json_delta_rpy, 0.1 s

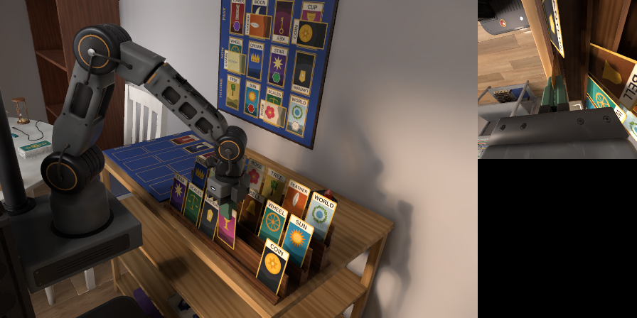R 322 -293 134, 0 0 -100, 100 0 0, 0. Base. Camera -162 -832 635, 62 65 -44, 75 -66 6

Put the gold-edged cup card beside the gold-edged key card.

{"arm": {"position": {"x": 0.3, "y": 1.1, "z": 22.2}}}
